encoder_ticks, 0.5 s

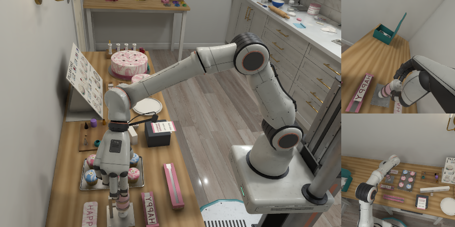R joints 1 29 92 22 74 -125, 633 129 985, -1 0 -100, 13 99 0, 38, tips 21 36 176, 34 95 178, 9 96 178, -14 57 87, -30 57 79. Torso joints 541. Base. Camera 579 708 1734, -11 -79 -60, -99 8 8
2057,2375,3093,2299,2886,621,38,21,36,176,34,95,178,9,96,178,-14,57,87,-30,57,79,541,0,0,2048

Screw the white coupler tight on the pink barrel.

2011,2222,3318,2478,2438,1123,24,23,52,172,33,87,176,9,88,175,-15,59,81,-30,58,74,541,0,0,2048
